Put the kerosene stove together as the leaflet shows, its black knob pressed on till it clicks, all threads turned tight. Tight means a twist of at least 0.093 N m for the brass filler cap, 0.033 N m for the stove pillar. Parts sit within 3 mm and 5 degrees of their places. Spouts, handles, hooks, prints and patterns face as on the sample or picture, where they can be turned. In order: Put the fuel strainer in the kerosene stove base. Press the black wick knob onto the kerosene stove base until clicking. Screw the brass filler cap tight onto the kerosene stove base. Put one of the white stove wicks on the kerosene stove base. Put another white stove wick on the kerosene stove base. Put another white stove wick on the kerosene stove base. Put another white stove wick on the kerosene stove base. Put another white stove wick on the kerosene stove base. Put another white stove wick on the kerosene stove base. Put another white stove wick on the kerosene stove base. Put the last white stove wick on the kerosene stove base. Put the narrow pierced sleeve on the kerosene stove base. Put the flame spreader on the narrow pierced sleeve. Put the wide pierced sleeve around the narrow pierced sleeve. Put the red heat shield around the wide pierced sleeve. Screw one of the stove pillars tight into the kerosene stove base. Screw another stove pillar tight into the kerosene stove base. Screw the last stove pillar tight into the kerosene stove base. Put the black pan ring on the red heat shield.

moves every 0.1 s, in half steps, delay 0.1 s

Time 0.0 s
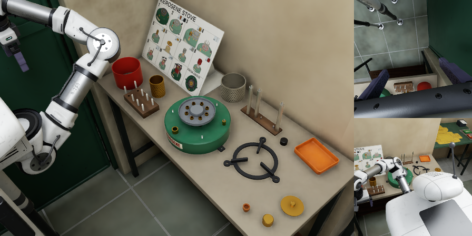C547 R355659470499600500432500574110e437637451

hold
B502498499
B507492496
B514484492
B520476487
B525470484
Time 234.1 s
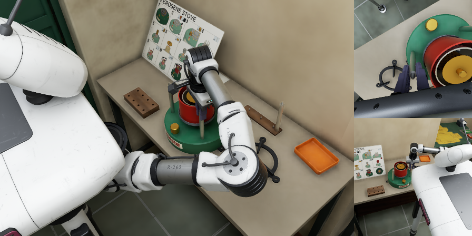C547 R504700436500600500480500598014e521647346

R500500500500612500500e504508501
R500500500500610500500e501502501
R499500501500610500500e499496499
R499500501500612500500e496490499
R500500500500612500500e501504501
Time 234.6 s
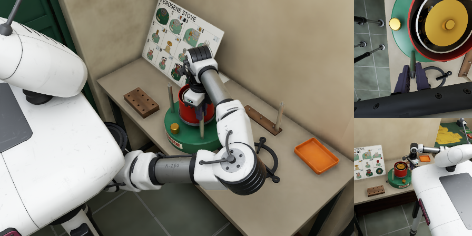C547 R504701435500600500575500567014e520647346

R500500500500612500500e503506500
R500500503500610500500e503504503
R500500503500610500500e503504503
R501500501500612500500e499498499
R501500501500612500500e499496499
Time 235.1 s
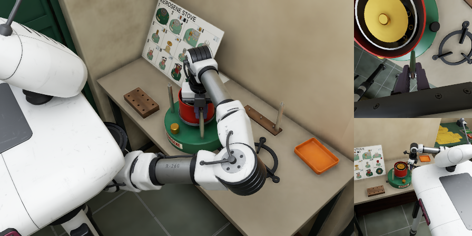C547 R504701435500600500591500459014e521648346

R501500501500612500500e497492500
R501500501500612500500e501502501
R501500501500612500500e500500500
R501500501500612500500e501504501
R501500501500612500500e504508501
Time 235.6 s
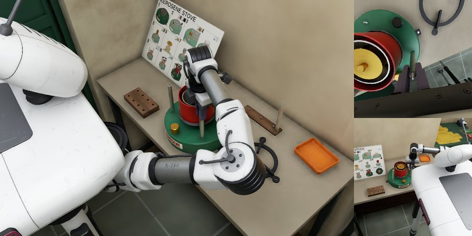C547 R504701436500600500510500401014e521647346

R501500501500610500500e500498500
R501500501500610500500e499496499
R501498501500612500500e496492499
R501498501500610500500
R500498500500594500500
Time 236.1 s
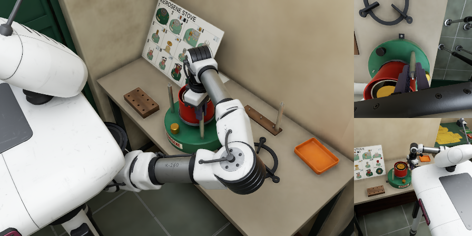C547 R504701436500600500426500432014e519644346

R500498500500572500500e484468496
R500498500500540500500
hold
hold
hold
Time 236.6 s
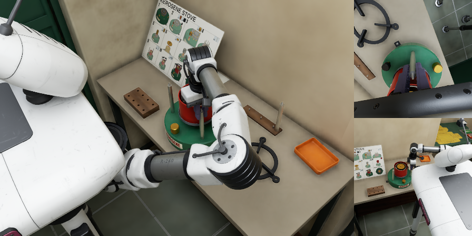C547 R504701436500600500408500460014e517640346

hold
hold
hold
R500496500
hold
hold
R500496500500500500510
R500496500500500500508
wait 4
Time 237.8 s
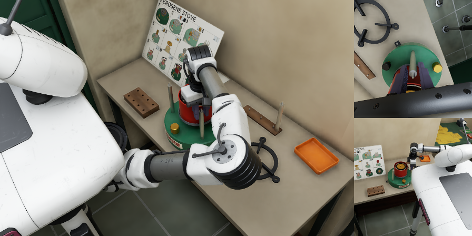C547 R504700436500600500408500460022e517640346

R500502500500486500500
R500502500500460500500
R500500500500432500500
R500500500500410500500
R500500500500396500500e524554507
